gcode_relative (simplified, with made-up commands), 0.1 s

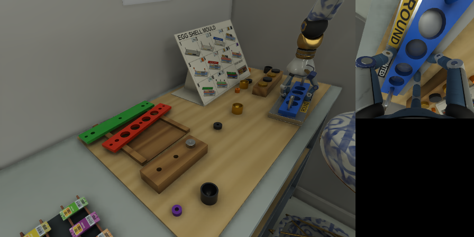R 384 -195 44, 1 1 -100, 99 13 1, 64, tips 0 -51 147, 26 23 145, -26 23 145. Base. Camera 201 628 425, 60 -58 -55, -72 -70 -5

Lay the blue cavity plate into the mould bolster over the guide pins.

G91 G1 X0.0 Y0.0 Z0.0 A0.0 B0.0 C0.0 S96.2
M100 (thumb) 0.0 -1.3 0.0
M100 (index) 3.5 0.6 0.7
M100 (middle) -3.5 0.7 0.5
